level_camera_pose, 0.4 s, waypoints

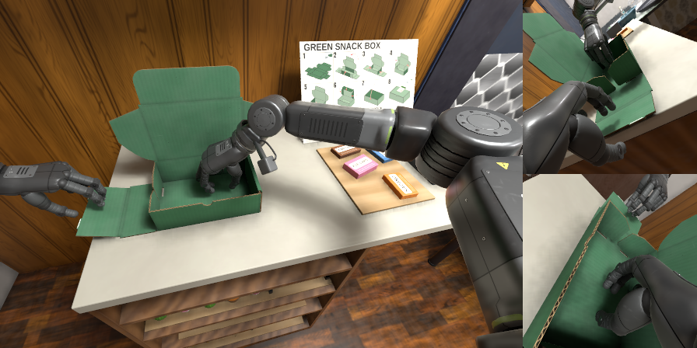R -80 413 386, -2 99 14, -99 0 -15, 34, tips 15 22 125, 23 71 125, 6 71 125, -10 40 66, -21 39 59. L -364 410 311, 35 93 13, -87 37 -31, 51, tips 15 -14 124, 24 -80 126, 6 -79 125, -10 -40 66, -22 -40 59. Base. Head -14 34. Camera 446, 3 69 72, 100 -4 0
R480603346498599514401500485034t500500500i500500500m500500500r500500500l500500500 L409602328535593513413537469051t500500500i500500500m500500500r500500500l500500500 B500500500 E500500

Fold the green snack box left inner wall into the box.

R480610346498599514401500485034t500500499m500499500 L409602327535593513413537469051
